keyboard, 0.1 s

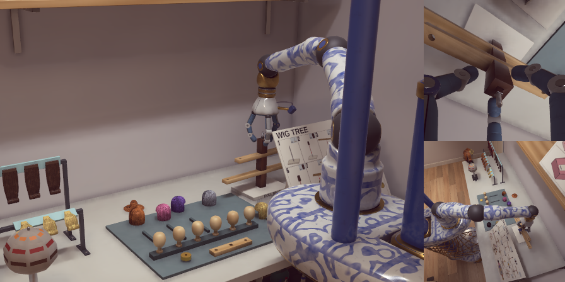R 181 562 1793, -3 100 -1, -78 -3 -62, 46, tips 0 -31 147, 28 16 146, -27 15 147. Base. Camera 747, 0 30 95, 100 -1 0

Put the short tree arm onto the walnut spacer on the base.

> r11 x1
